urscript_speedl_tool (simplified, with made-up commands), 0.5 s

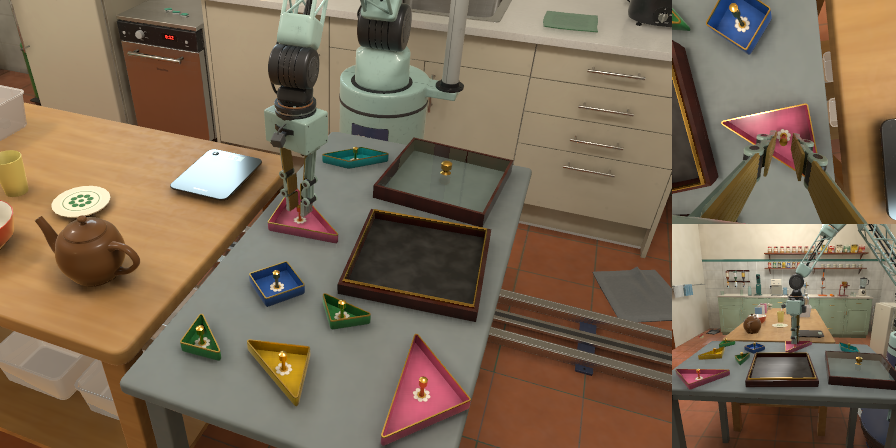R -82 837 1242, 0 100 0, -80 0 60, 30. Camera 892, 0 59 81, 100 -1 0

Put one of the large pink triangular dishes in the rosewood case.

speedl(in_tool([0.000, -0.001, 0.001, -0.01, 0.00, 0.00]), a=5)
rq_move(255)
